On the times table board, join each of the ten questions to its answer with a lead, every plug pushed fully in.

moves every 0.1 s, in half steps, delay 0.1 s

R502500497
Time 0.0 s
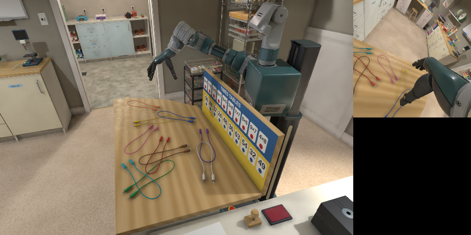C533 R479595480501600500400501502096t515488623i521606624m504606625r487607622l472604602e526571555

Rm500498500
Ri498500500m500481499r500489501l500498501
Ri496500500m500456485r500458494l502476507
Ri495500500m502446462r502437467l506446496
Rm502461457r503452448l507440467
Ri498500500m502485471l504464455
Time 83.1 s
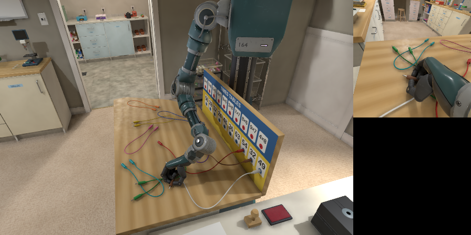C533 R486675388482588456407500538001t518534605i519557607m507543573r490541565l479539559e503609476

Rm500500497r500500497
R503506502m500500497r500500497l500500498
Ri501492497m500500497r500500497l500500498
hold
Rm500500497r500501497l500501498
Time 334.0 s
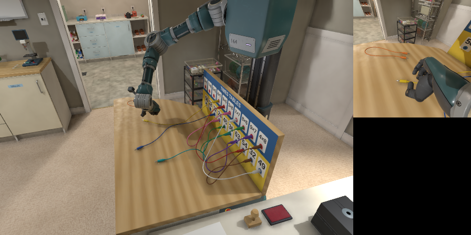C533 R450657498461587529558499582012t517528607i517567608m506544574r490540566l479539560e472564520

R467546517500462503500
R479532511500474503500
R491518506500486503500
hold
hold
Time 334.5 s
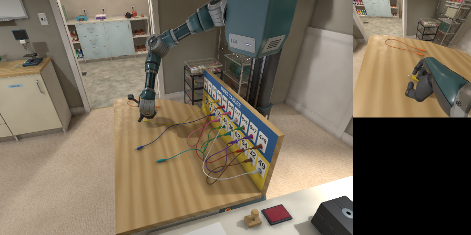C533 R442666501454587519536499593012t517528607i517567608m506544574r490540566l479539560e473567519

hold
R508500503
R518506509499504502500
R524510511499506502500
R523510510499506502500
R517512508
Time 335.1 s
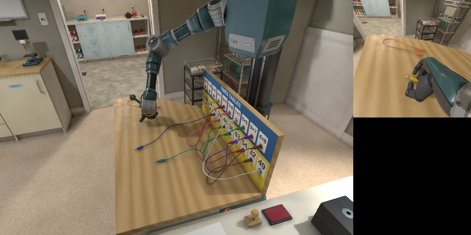C533 R445668502454587519538500593012t517528607i517567608m506544574r490540566l479539560e474568520

R511520506
R505524504
R503522502
R503516500
R501512498
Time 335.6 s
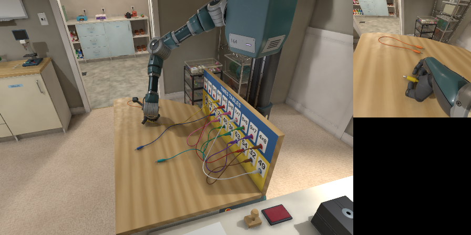C533 R447673504454586520539500592012t517528607i517567608m506544574r490540566l479539560e476571519

R501508498t500505500i500495500
hold
Ri501495500
R504502501i501495500
R504504501i501495500
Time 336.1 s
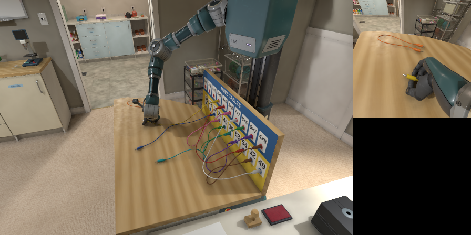C533 R447675504454586519539500592006t518532607i518562608m506544574r490540566l479539560e476572518

Rt499502500i500495500
Rt499503500i500495500
R502504501t499500500i499500500
R503506500t500503498i501497498m500500499r500500499l500500499
Rt500507497i501493497m500500497r500500497l500500497
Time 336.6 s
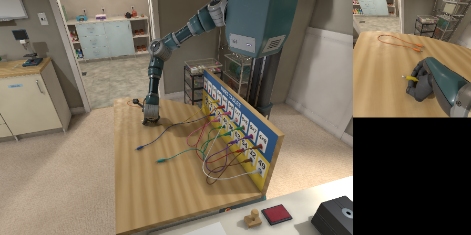C533 R447675504454586519539500592002t518533606i518557608m506544574r490540566l479539560e476572518

R503504500t501510496i502491496l501500497
Rt500509496m500500497r500500497
R503504500m500500497r500500497l501501498
Rm500500497l500500498
Rm500500497r500500497l500500498
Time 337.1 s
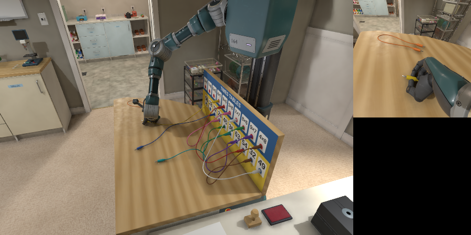C533 R447675504454586519539500592000t519535605i520556607m506544570r490540562l479540556e476573518

R503506500m500500497l500500498
Rm500500497r500501497l500501498
hold
Rm500501497l500501498
Rr499501499
hold
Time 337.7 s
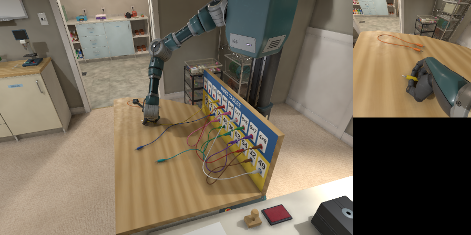C533 R447675504453586519539500592000t519535605i520556607m506544564r491541558l479541552e476573518

R503500500
R503488500r500501499l500501499
R506470499
R506450499500504500500t500506497i500494497r500501499
R514440498500512500500t500503499i499496499
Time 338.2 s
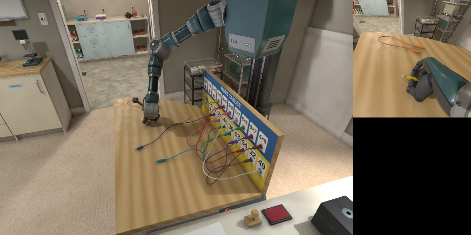C533 R447671503454587519539500592001t518535606i520556607m506545563r490542556l478542551e475571519

R531438496502528501500t500504498i500496498
R547444491502544501500t501505497i501494497
R560456490502558501500t500506497
R566468490502564501500t500507497i501493496
R567472491502566501500t500508496i501492495
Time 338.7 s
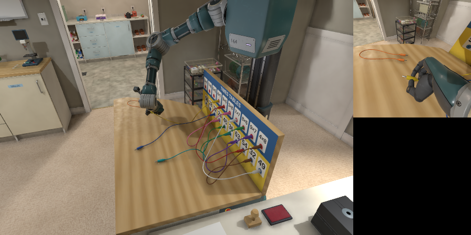C533 R458658502463586534568501573001t518534606i519556608m506545563r490543556l478542550e474566524

R566470490502566501500t501509496i502491495
R567472491501566498500e505494524
R567476491501566498500
R564480491503566500500
R567484491503566500500
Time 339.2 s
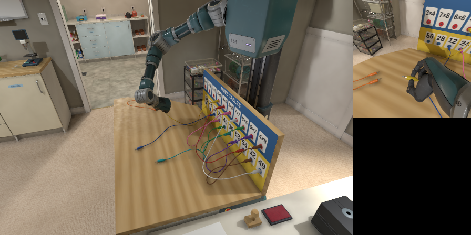C533 R475650501488585551597500523001t518535606i519556607m506545563r490543556l478542550e475566529

R566488492501566498500
R567492491500568500500
R566496492500568500500
R566500492501566498500
R567506491501566498500
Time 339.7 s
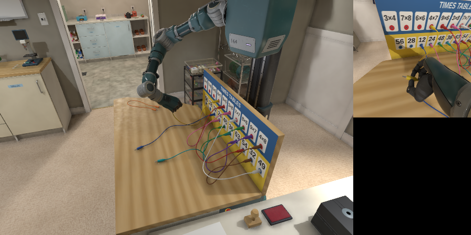C533 R493648499519585550594500465001t518535606i519556607m506545563r490543556l478542550e480566542

R569510492501566498500e531482559
R568512494501568498500e532476560
R568514494498568499500e535476559
R568514494498566499500
R569514495500564500500
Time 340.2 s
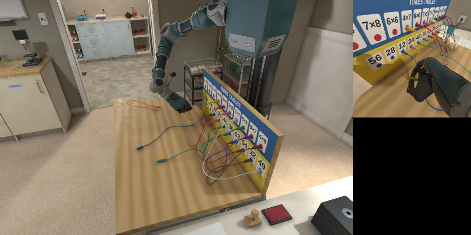C533 R510651496545583532558500419001t518535606i519556607m506545563r490543556l478542550e488561556

R571516496500560500500
R570516500498548499500
R566512505498530499500
R555510507500516500500t501508496i500493497r500501500
R540506507t501505497i500496498
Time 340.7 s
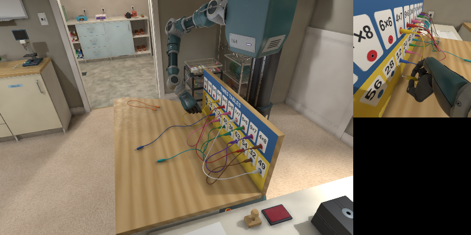C533 R527654496555583512522499402001t518535606i519556607m506545563r490543556l478542550e496556567

R525504507t501504498
R513502502i501496498l500500501
hold
Rm500500501
hold
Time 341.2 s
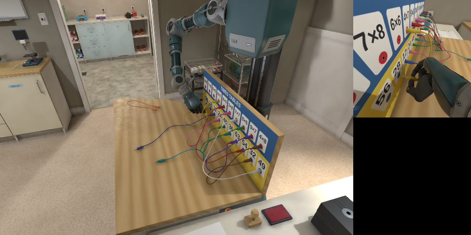C533 R532655497555583511520500402001t518534606i519556608m506545563r490543556l478542551e498556568

hold
R508502499500504500500
R514504501500508500500
R516504502
R513500502
R513498500
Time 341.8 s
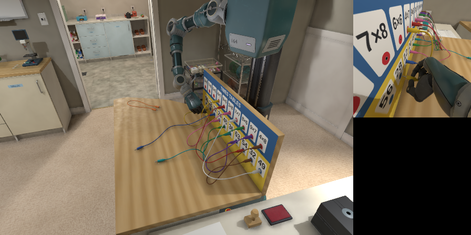C533 R533655497555583509517500401001t518534606i519556608m506545564r490543556l478542551e498556569

R512498501
R512496501
R512496501
R510496500
Rt500506497i501494497
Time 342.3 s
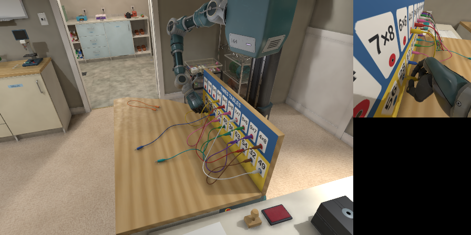C533 R535655498555583509517500401001t518534606i519556608m506545564r490543556l478542551e499555569

Rt501507497i501493497m500500499
Rt501508497i501492496
Rt502511495i502489494
R512500501500504497500t503518490i504484489m500500501r500499501
R518500503502510494500t504522486i505480486
